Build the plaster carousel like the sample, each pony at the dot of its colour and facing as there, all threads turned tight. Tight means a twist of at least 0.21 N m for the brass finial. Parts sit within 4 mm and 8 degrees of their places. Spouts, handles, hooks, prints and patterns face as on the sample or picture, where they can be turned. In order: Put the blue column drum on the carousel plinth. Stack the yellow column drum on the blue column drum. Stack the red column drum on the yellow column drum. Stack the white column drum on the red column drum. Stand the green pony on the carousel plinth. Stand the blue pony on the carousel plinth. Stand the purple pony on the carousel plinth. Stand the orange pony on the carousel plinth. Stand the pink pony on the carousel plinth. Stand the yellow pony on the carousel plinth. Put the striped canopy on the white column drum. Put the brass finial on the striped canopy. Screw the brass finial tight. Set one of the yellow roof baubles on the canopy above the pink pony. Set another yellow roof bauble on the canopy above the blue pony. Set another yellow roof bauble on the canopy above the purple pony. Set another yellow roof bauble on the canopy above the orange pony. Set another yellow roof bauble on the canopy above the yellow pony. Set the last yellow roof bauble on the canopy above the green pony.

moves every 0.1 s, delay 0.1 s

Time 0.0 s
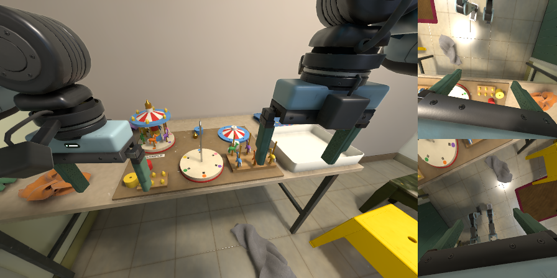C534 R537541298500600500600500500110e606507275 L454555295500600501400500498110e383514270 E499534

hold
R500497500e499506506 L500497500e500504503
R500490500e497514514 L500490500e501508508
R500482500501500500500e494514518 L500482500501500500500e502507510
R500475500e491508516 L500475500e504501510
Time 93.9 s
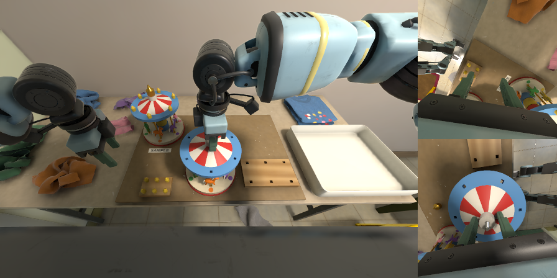C552 R502582316500600501511501401043e576517301 L427589308500600500470500596058e364540265 E500551

hold
R500493500 L505500504500499500500
R500485500 L512500509500498499500
R501476501 L524501518501496498500
R503472501 L534501525501495498497
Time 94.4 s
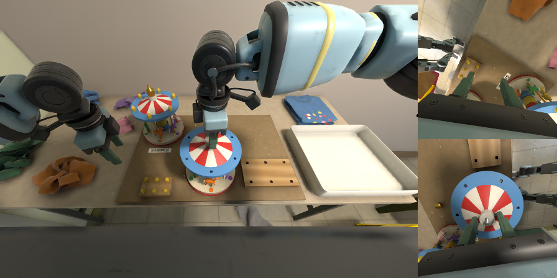C552 R502578316500600501511501401043e577516300 L431589311501600500468500595058e366540267 E500551

R510477500 L543501531501494497500
R521487498500501500500 L548501535502492496500
R538499497500502500500e535497489 L550501537502492496500
R551506496500502500500 L550501537502492496497
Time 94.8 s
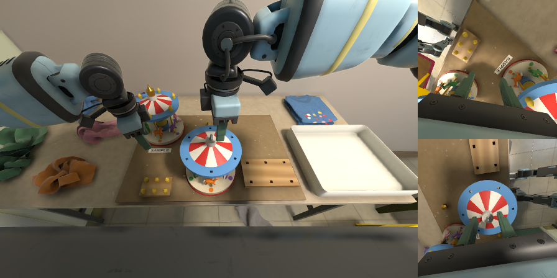C552 R508570315499600501510501400043e581512298 L449590325506600502459500591055e378541283 E500551

R559511495500502500500 L551502537502492496500
R562513494500502499500 L550504538503492496500
R563512495500503499500e553512471 L547507540503491496500e546502523
R563511495499503499500e551512466 L544512540503491496497e547503520
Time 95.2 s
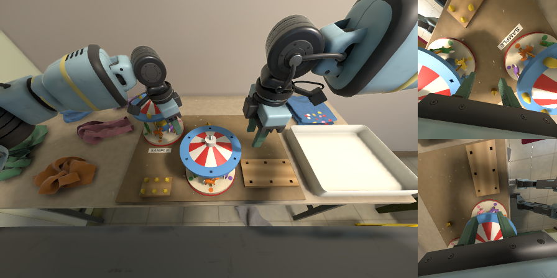C552 R534575313500600501507501400043e603515290 L471591341511599506448501586052e397543296 E500551

R563511495500503500500e548515462 L541518542503491497500
R562512494500502499500e544517460 L538524543503491497500
R557511495500502499500 L533530543504491496500
R550509496499502499500 L527534542504492496497
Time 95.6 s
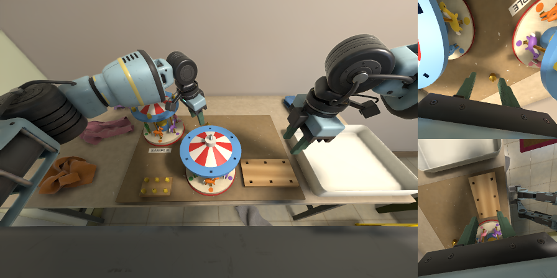C552 R560580311500600501503501400043e625522274 L488600359514598511437501578049e419546304 E500551

R536507497499502499500 L520536538503493497500
R522504498 L515532532503494498500
R509502499 L509525521503496499500
R502500500 L504517511502498499500
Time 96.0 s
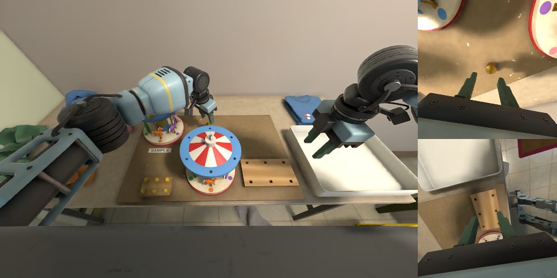C552 R574583309500600500501500400043e634528262 L497614374517597515430501571046e439554305 E500551

L500509505
L499503502501499500500
hold
hold
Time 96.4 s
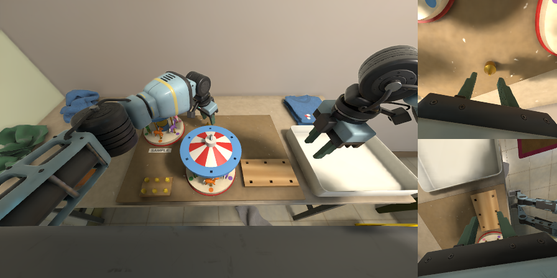C552 R574583309500600500501500400043e634528262 L497617376517597517429500570046e444556304 E500551

L498504500
L497510500
L497519500
L498524500
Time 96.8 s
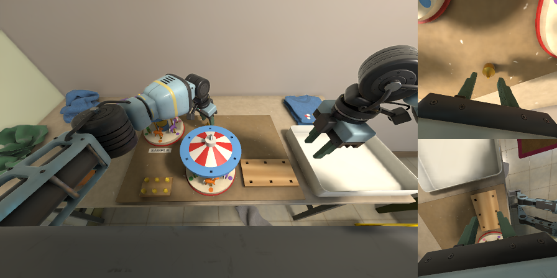C552 R574583309500600500501500400043e634528262 L497619376517597517429500570046e443557304 E500551

L499520500
L500514500500500500470
hold
L500502500
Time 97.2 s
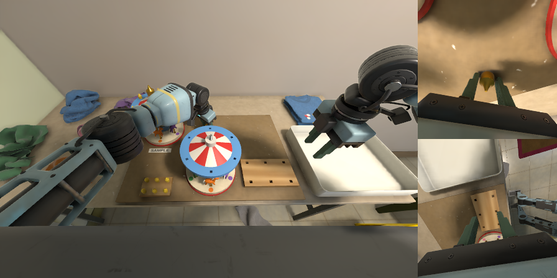C552 R574583309500600500501500400043e634528262 L496628376517597517429500570030e445562303 E500551

hold
L500499500
L500491500
L500480500500499500500
L500467494500494500500e479481506
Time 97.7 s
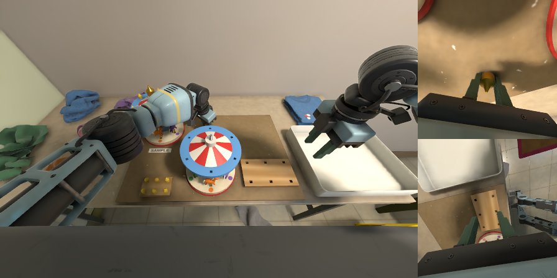C552 R574583309500600500501500400043e634528262 L496627376517597517429500570029e445561303 E500551

L500458486500487500500e471475507
L500453476499479500500
L501451470499472500500
L501453464499467500500
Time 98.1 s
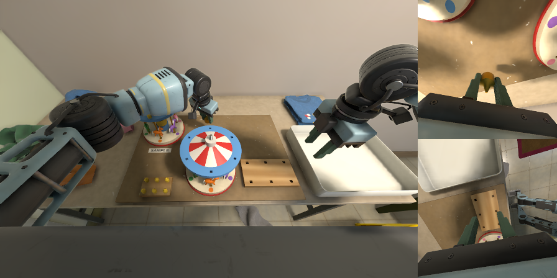C552 R574582309500600500501500400043e634528262 L496612372514597520420500560029e434552305 E500551

L501454460499463500500
L501457457499461500500
L501461456499460501500
L501465454499459501500
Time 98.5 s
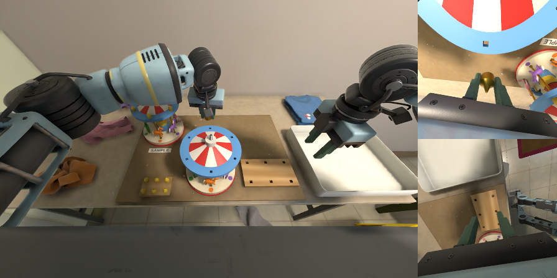C552 R574583309500600500501500400043e634528262 L497591353502597525400500506029e427541305 E500551

L501467453499458500500
L501467452499457500500e510469498
R500500500 L502468452499458501500e512451494
L502472456499462501500e511446490
